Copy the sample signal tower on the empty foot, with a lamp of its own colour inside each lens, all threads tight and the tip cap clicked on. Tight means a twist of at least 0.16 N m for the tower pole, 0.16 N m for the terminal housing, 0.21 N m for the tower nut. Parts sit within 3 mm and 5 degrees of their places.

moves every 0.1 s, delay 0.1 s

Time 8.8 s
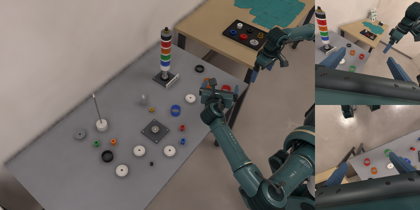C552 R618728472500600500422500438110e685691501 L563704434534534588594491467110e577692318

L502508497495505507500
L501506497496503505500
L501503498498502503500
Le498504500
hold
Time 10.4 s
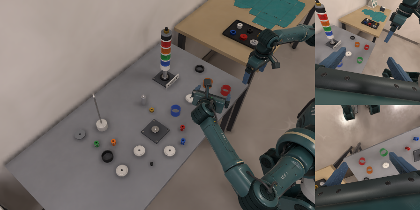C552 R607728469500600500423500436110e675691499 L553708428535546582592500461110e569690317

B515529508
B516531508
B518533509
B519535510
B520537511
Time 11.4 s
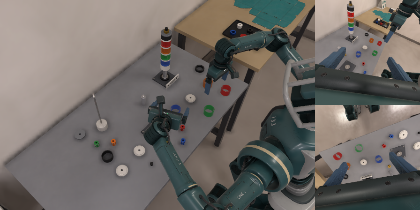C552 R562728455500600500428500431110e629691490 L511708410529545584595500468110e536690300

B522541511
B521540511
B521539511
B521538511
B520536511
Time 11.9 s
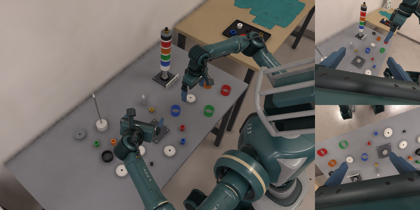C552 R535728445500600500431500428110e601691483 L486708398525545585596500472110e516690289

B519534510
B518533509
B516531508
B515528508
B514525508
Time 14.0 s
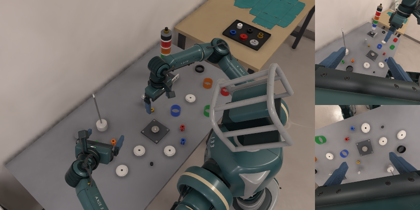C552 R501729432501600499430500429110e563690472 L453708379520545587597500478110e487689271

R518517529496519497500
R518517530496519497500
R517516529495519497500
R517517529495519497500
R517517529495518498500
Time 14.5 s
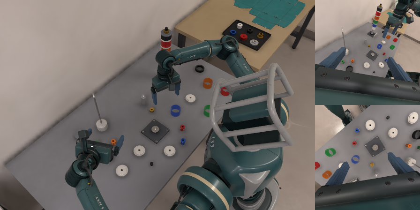C552 R510738447504599490411499455103e576696482 L453708379520545587597500477110e487690271

R517517529495518498500
R516516529495519498500
R516517529495519499500
R516517529495519500500e530508508
R516517529495519500492e531510507
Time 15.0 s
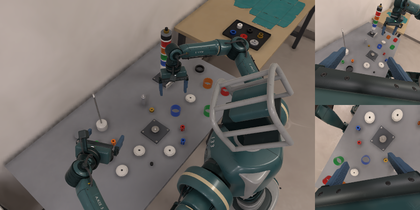C552 R518746461503598480401500485103e591703489 L453708379520545587597500477110e487690271

R515515529495518500500e528510505
R516516529495518500500
R516517530495519501500
R515517530495519501500
R515516530495519501500
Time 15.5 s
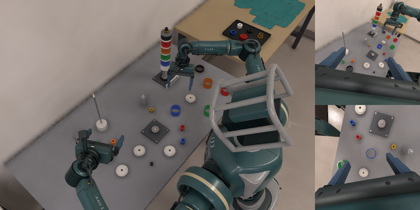C552 R527756478493595471403500523095e606709492 L453708379520545587597500478110e487690271

R515516529495518502500
R515516530495518503500
R514517530496519503500
R514517531496519502500
R515516531496519503492
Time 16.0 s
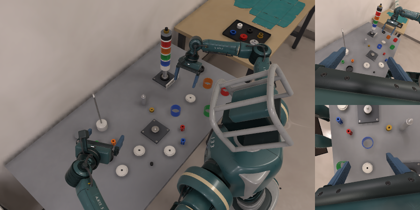C552 R535765494478592467416500554095e620715491 L453708379520545587597500477110e487690271

R515516531496519504500
R515516531497518504500
R514516531497518504500
R514516531497519504500
R515516532497519504500e513502496
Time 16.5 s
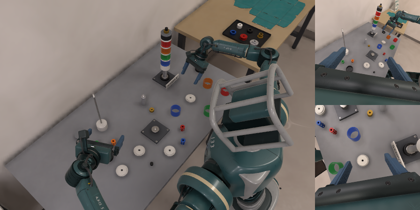C552 R543773510462588471439500579087e629719489 L453708379520545587597500478110e487690271

R515516533498519504500
R515516533498519505500
R515517533498519505500
R515516533499519505500
R515516533499519505500
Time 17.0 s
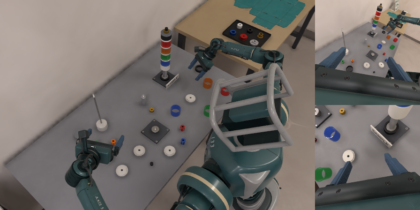C552 R551782527446583483470500595087e635721487 L453708379520545587597500478110e487690271

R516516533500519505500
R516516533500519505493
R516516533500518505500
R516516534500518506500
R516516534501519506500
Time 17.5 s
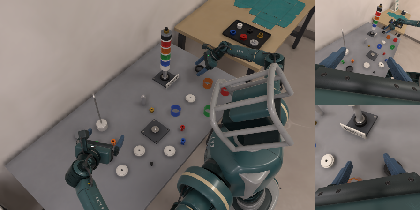C552 R560790545436577502503500600080e637724486 L453708379520545587597500478110e487690271

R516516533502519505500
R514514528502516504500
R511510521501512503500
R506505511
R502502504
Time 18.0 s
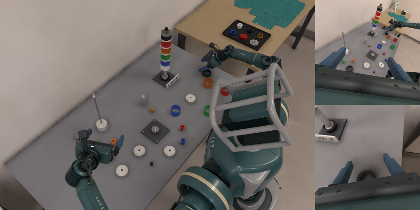C552 R567798560433571523532500595080e636729486 L453708379520545587597500478110e487690271

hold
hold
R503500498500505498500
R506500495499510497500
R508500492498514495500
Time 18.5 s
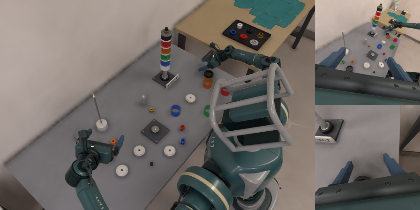C552 R568798561435572525536500593080e636729486 L453708379520545587597500478110e487690271

R510500491497517494500
R510500490496518495500
R511501490495519495500
R511501490495519495500
R511500490495519495500
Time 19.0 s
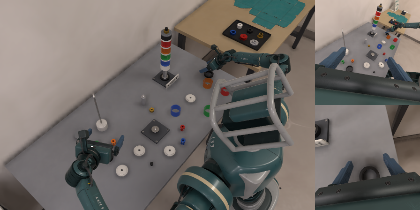C552 R573798556451579538562500579080e643722484 L453708379520545587597500477110e487690271

R511501489495519495500
R511501490495518496500
R509501491496515497500
R507500493496512497500
R504500496497507498500
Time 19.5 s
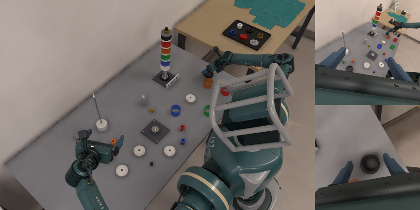C552 R578799551469584544582500557080e646720482 L453708379520545587597500477110e487690271

hold
R500500500500500500500
R500500500
hold
R500502500
R499510502e494499504
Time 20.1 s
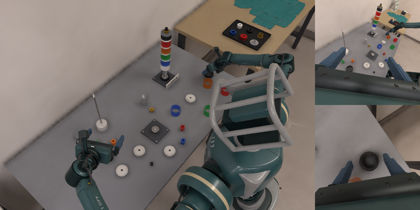C552 R579799550475586544587500550080e646720482 L453708379520545587597500478110e487690271

R498517505e488501507
R497517506e489500506
R499513504
R499506502
hold
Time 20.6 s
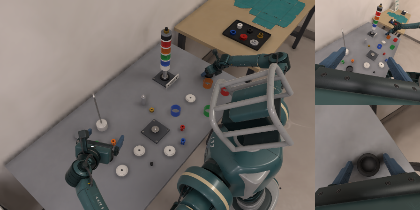C552 R579805552475586544587500550080e642721484 L453708379520545587597500478110e487690271

hold
R501500500500500500472
hold
R500500500
hold
hold
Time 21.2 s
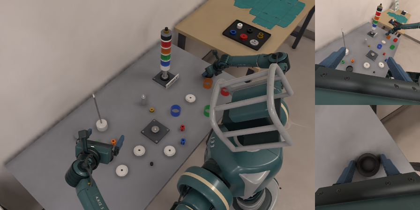C552 R579806552475586544587500550061e641721485 L453708379520545587597500478110e487690271

hold
R500498499
R499489498500499500493
R496479495500497500500
R488473485500492500500
R480474473500486500500
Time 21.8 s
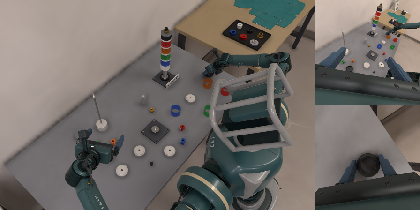C552 R578801551474586543586500552057e643720484 L453708379520545587597500477110e487690271

R474477465500482500500
R471482461500480500500
R467487458500481500500
R464491455499482500500
R462494454499483500500
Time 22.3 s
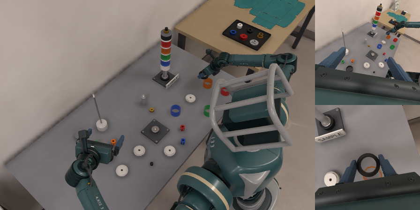C552 R564790533462586534566499575057e648719481 L453708379520545587597500477110e487690271

R462496454499484500500
R462498454500485500500e482498511
R462499454500486500500e478497511
R462499455500486501500e474497512
R462500455499487500500e470498512
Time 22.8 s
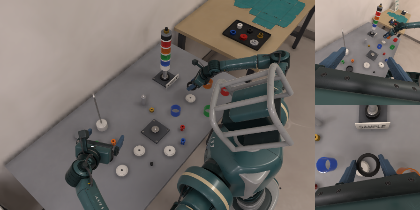C552 R546789511455586523544499590057e640718485 L453708379520545587597500478110e487690271

R462500455500487500500e466498512
R462500455500487500500
R463500454500487500500
R463500454500487500500
R463501455500487501500e456500505
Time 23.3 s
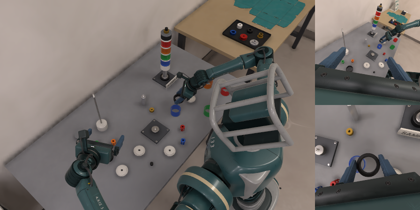C552 R524789485451587510519499598057e622718491 L453708379520545587597500478110e487690271

R463502455499488501500
R463503455499490500500
R464505454500492500500
R467509455e450508492
R470513458500500500500
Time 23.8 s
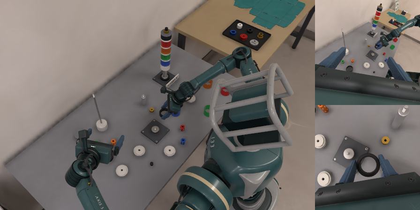C552 R504790461450587500500500600057e597720492 L453708379520546587597500478110e487690271

R478517469
R487517481
R495511492500501501500
hold
hold
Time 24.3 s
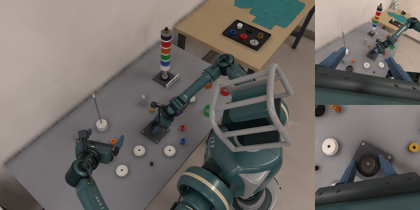C552 R494797446450586500500500600057e581726487 L453708379520546587597500478110e487690271

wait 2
R500500500
R499504500
R498513500
R498517500
R499514499
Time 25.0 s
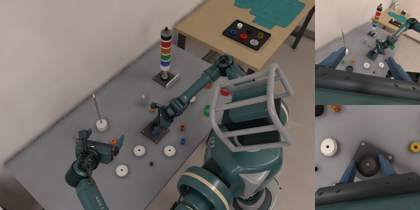C552 R494800446449586501500500600057e580727487 L453708379520545587597500478110e487690271

R500508500
hold
hold
hold
R500500500500500500512
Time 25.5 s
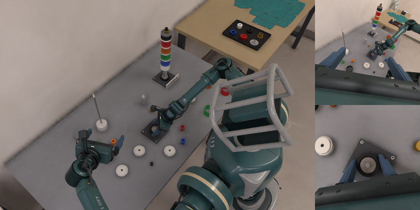C552 R494804446449586500500500600057e580730486 L453708379520545587597500478110e487690271

hold
hold
hold
R504495500 L499507499
R511486501500499499500e508487505 L498520496499499500500
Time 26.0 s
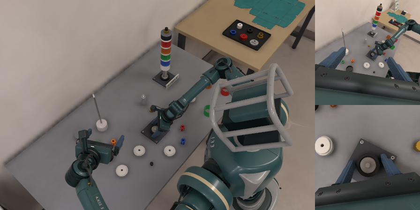C552 R494804446449586500500500600069e580730486 L453708379520545587597500478110e487690271

R512481502500496499500 L497534492498498500492
R508483504500491498500 L496545490497498501500
R502487507500486497500 L495552491497498501500e502510494
R497490510501483496500 L494554493496497501500e499508498
R496491510501481496500 L493554498496497500492e493514501
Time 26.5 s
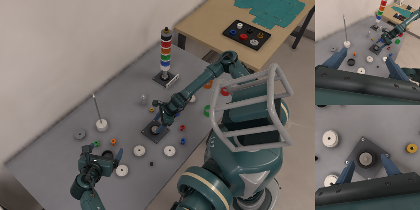C552 R498796449453588493485500599069e584722488 L451729375517549585598500481102e488696268

R495492510501480496500 L490553506496497500500e485522506
R496493510501483497493 L490546513496497500500e481532509
R497495507501487498500 L493530515497498501500e485551505
R498496505501490498500 L493519514498498501500e489571507
R498497504501492498500 L491515513499498501500e492568512
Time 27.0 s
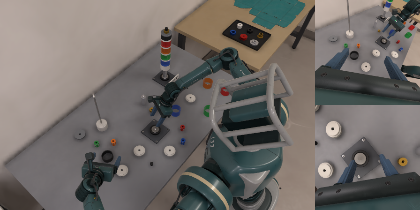C552 R496792453461591483459499591062e583717488 L448751379513554583599499484094e481712271

R498497505501492498500 L491517516498498501500
R498496508501488498500 L489520526497497500500
R497494510502483497500 L486522539497496500492
R496493511503481497500 L484522547497496501500
R495492511503481497500 L484518549497497501500
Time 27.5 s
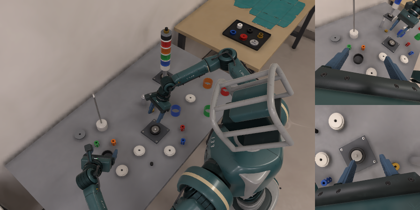C552 R494790457471593477438500578062e581718488 L442763394509558581599499490089e475741283

R496492512503481497500 L485515549497497501500
R496493512503480497500 L484515550497496501500
R496493513503481497500 L483516549497496501500
R496493513504481498493 L483516549498496500492
R496493513504481498500 L483516549498496500500
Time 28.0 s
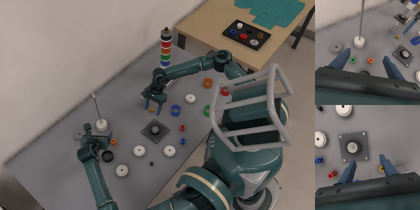C552 R492785464484595474415500552061e575718485 L434772420504563578600499495085e467752311

R495492513504481498500 L484516548498496500500
R495492513504481499500 L486513540498496501500
R495492513504481499500 L488511530498497501500
R496492513505481499500 L492506516
R495492513505481500500 L497503505
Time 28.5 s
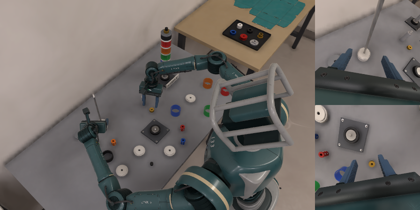C552 R490781470496597478402500520055e568717481 L427779441500566575600499500078e465752335

R495492513504481500500
R495492514504481500500
R494493514504481500500
R494493514505481501500
R495492513505481501500
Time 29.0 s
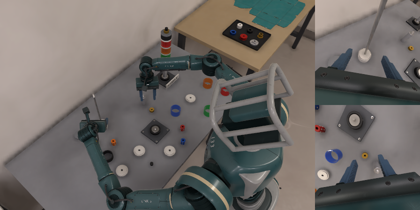C552 R487777478502599485401500485055e561715477 L427779442500566575600500501078e466752337

R495492513504481501493
R494492514504481501500
R493492514504481502500
R493492514504480502500
R494492514504480502500
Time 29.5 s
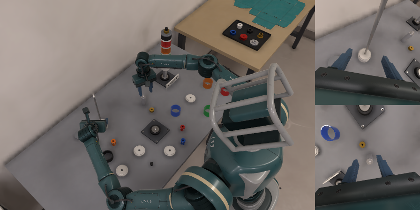C552 R484773485503600493412500452048e556714472 L427779442500566575600500501078e466752337

R494492513503481502500
R493492513503482503500
R494494511503484503500
R495495508502488502500
R497497505501493501500
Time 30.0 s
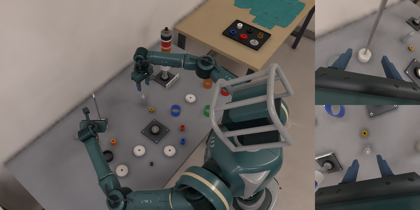C552 R481769491500600500432500426048e553712470 L427779442500566575600500501078e466752337

hold
hold
hold
R500502500 L500502500
R500508500e500506500 L500508500e500509501
R500517500e500515500 L500517500e500518501
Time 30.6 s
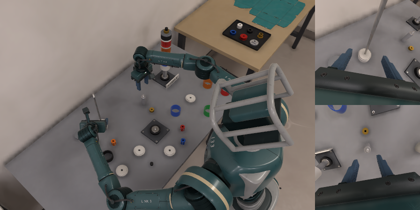C552 R481769492500600500435500424048e552712469 L427779442500566575600500501078e466752337

R500524500e500522500 L500524500e500523501
R500525500e500523500 L499525501e501523500
R500525500e500523500 L500525500e501523500
R500521500e500521500 L500522500e500521500
R500513500e500517500 L500513500e499517500
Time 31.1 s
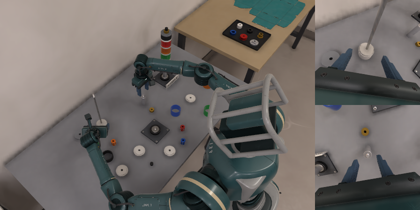C552 R481782492500600500435500424048e552723469 L427792442500566575600499501078e466763337

R500505500
hold
hold
hold
hold
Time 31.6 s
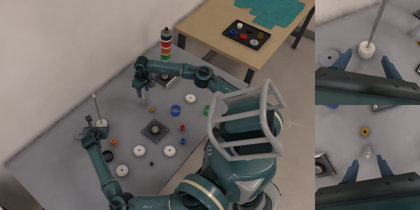C552 R481784492500600500435500424048e552727469 L427794442500566575600500501078e466768337

R500510500
R500520500
R500528500
R500528500500499500500
R500523500
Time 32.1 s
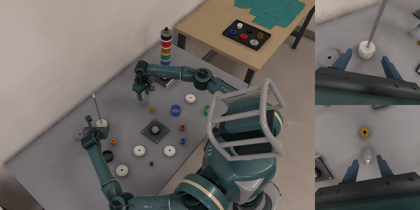C552 R481793492500600500435500424048e552731469 L427794442500566575600500501078e466768337

R500514500
R500507500
hold
hold
R500499500501500500468
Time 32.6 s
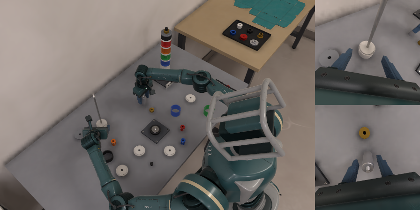C552 R481798492500600500436500423048e551734468 L427794442500566575600500501078e466768337

hold
hold
hold
hold
hold
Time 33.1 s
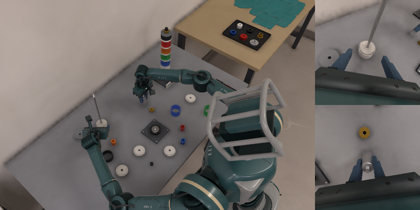C552 R481798492500600501436501423025e552734468 L427794442500566575600500501078e466768337

R500499500
R500491499
R501483495500498500500
R505480484500494500500
R510483473499490500500
R514488463499486500500
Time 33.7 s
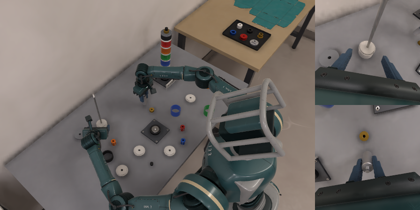C552 R482792488500600501441501420025e554730471 L427794442500566575600500501078e466768337

R517492456499483500500
R518495454500482499500
R517495455500482499500e511488506
R516496456499481499500
R516496458499481500500
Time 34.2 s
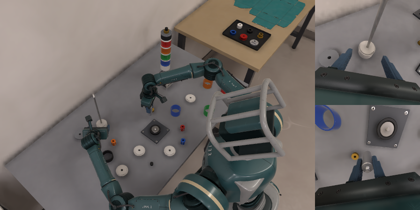C552 R490788465500600502468501405025e564724478 L427794442500566575600499501078e466768337

R515497461499482500500
R512497465500483500500
R508497473500486499500
R504498482500490499500
R502499491499494500500
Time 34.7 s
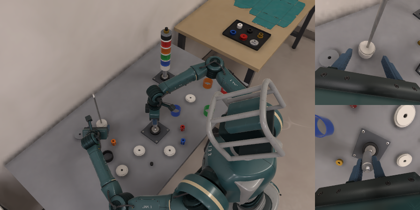C552 R496786448500600501497501400025e565722478 L427794442500566575600500501078e466768337

hold
hold
hold
R499506500
R499511500
